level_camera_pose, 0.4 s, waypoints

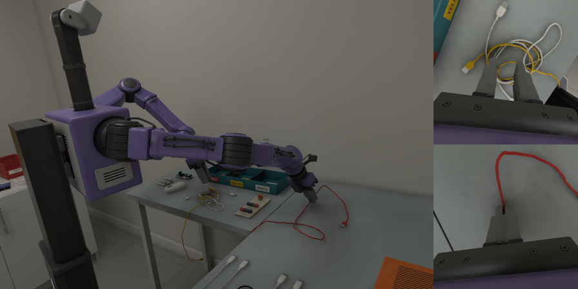R 306 540 1047, 43 88 19, 61 -13 -78, 2. L -103 486 1226, 33 94 -11, -34 0 -94, 28. Base. Camera 573, -3 26 96, 99 12 0
R576635512543588519561487422002 L474622556533594489466500406028 B500500500

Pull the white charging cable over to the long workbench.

R576635512543588519561487422000
